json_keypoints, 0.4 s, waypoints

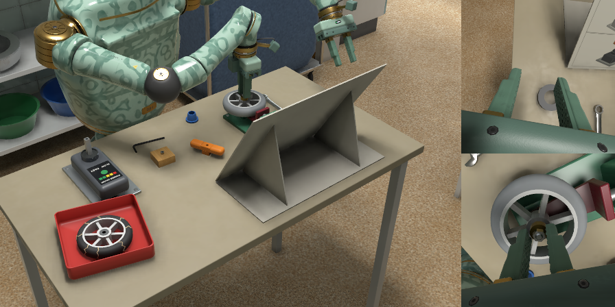R 432 128 912, 0 0 -100, 92 -40 0, 20. L 611 365 976, 60 -24 -77, -38 -92 0, 41. Camera 1387 -1023 1799, -53 60 -60, 76 65 -1
{"right": {"points": [432.6, 128.4, 1032.4, 413.7, 136.1, 912.5, 450.4, 120.1, 912.4]}, "left": {"points": [539.3, 394.2, 1068.0, 599.3, 337.2, 975.9, 622.3, 393.2, 976.2]}}

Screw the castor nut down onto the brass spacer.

{"right": {"points": [432.8, 127.7, 1032.0, 423.8, 133.9, 912.1, 440.0, 122.0, 911.9]}, "left": {"points": [539.6, 394.0, 1068.0, 599.5, 337.0, 976.0, 622.6, 393.0, 976.2]}}
